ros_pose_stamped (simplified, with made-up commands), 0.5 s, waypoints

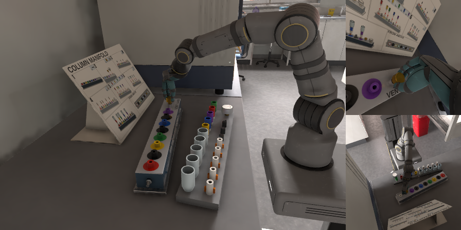R 530 -133 95, 0 2 -100, 67 -74 -2, 20, tips 12 21 105, 20 54 106, 5 53 105. Base. Camera 333 674 431, 20 -87 -44, -98 -21 -4
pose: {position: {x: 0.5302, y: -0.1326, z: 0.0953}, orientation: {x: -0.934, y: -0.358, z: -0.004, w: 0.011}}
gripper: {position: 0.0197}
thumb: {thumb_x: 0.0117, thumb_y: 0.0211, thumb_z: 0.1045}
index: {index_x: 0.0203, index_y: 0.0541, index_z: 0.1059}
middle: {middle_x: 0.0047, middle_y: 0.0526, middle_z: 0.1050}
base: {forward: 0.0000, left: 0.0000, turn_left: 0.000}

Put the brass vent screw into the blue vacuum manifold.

pose: {position: {x: 0.5295, y: -0.1313, z: 0.0954}, orientation: {x: -0.975, y: 0.220, z: -0.002, w: 0.000}}
gripper: {position: 0.0048}
thumb: {thumb_x: 0.0178, thumb_y: 0.0411, thumb_z: 0.0985}
index: {index_x: 0.0181, index_y: 0.0416, index_z: 0.1019}
middle: {middle_x: 0.0047, middle_y: 0.0461, middle_z: 0.1026}
base: {forward: -0.0001, left: 0.0000, turn_left: 0.000}
